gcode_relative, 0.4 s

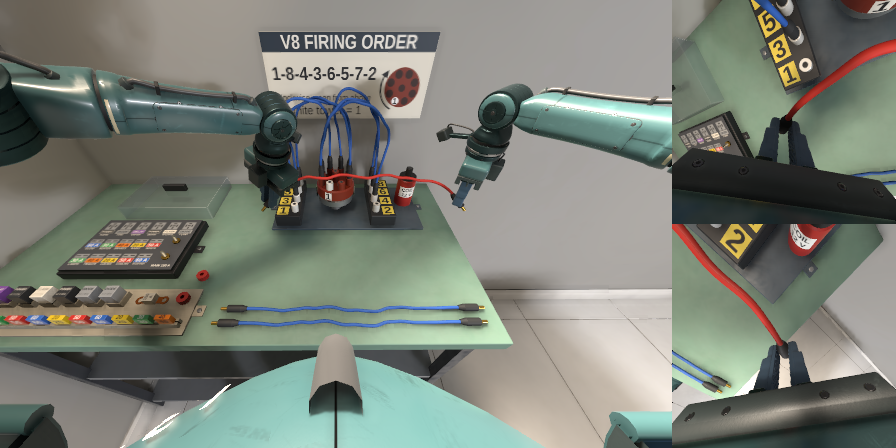R 548 -298 136, 10 -4 -99, 83 -55 10, 14. L 543 159 137, 18 27 -95, -57 -75 -32, 14. Base. Head 0 43. Camera 112 0 459, 73 0 -68, 0 -100 0

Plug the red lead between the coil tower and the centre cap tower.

T1 G91 G1 X-1.0 Y-0.7 Z21.5 A10.4 B-3.5 C-8.8 S0.0
T2 G91 G1 X-1.2 Y-18.7 Z21.8 A-8.2 B-7.9 C12.5 S0.0
